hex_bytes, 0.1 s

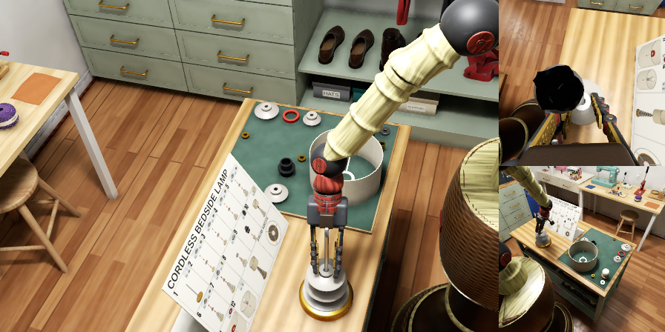R 71 1231 756, -5 90 -43, -99 1 14, 34. Base. Camera 1383, -7 75 66, 100 9 0

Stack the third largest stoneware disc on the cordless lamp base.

7FC7FD8077F67F97FBD1B800800800
